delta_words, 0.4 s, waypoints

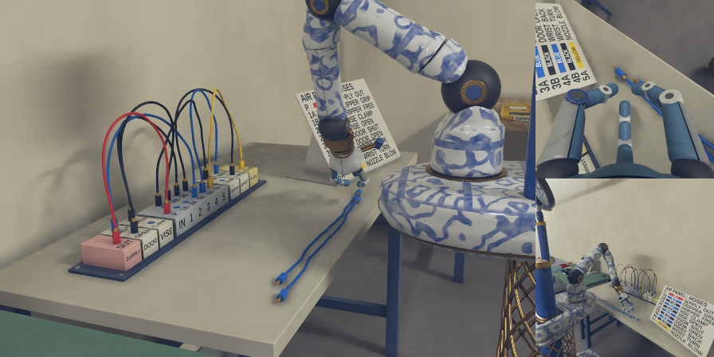R 219 462 1589, 28 71 65, -27 70 -66, 24, tips 0 -19 147, 17 10 147, -18 10 147. Base. Camera 530, -1 27 96, 100 3 0

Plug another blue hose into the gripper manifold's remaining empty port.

R right 1 down 11 away 3 tipaway 0 close 1t500500500i500500500m500500500 B500500500
